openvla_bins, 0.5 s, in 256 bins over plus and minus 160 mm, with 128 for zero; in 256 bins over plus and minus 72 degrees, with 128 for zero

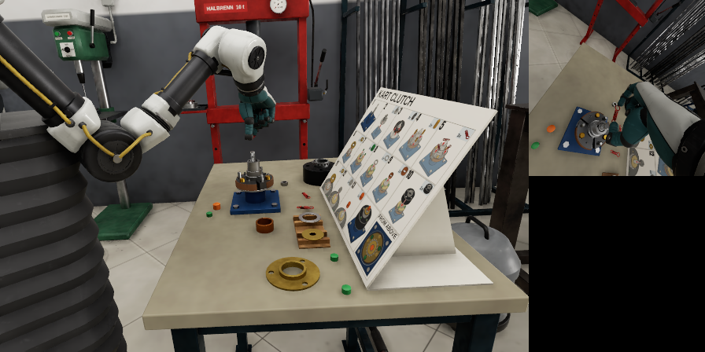R -27 -90 798, 5 95 32, 17 -33 93, 22, tips 17 21 107, 17 71 108, 6 45 64, -10 41 58, -22 41 52. Base. Camera 1185, -5 -94 -32

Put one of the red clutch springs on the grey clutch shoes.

145 148 138 125 71 109 18 128 128 128 128 128 128 128 128 128 128 128 128 128 128 128 128 128 128
